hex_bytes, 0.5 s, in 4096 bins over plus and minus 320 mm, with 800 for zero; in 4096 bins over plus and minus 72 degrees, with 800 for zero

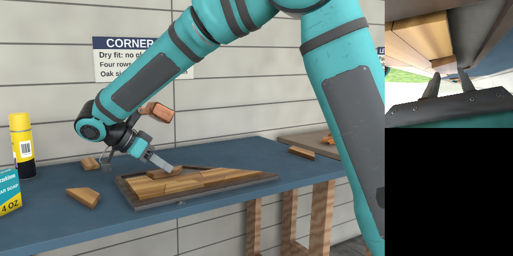R -81 277 820, 72 63 28, -44 10 89, 42. Camera 325, 0 20 98, 100 1 0

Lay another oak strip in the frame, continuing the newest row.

82B7F681B800800800BB0
